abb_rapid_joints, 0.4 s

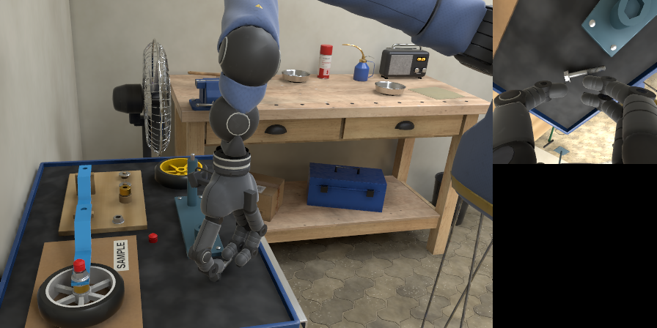R joints 110 21 -116 107 -64 11 -41, 723 -13 32, 2 5 -100, -81 -58 -5, 22, tips 0 -23 159, 15 21 161, -15 22 161. Torso joints 733. Camera 910 666 531, -27 -87 -40, -96 28 5
MoveAbsJ [110.1,21.4,-116.4,107.5,-63.7,11.0,-40.8], vmax, fine, tool0;
g_MoveTo 21.7;
Set_thumb [0.0,-22.6,158.7];
Set_index [15.2,21.4,160.8];
Set_middle [-15.2,21.8,160.5];
Set_torso [733.3];

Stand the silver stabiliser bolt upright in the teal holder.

MoveAbsJ [108.7,22.7,-114.3,107.8,-65.6,10.5,-25.0], vmax, fine, tool0;
g_MoveTo 21.9;
Set_thumb [0.0,-22.8,158.8];
Set_index [15.2,21.5,160.7];
Set_middle [-15.2,22.0,160.4];
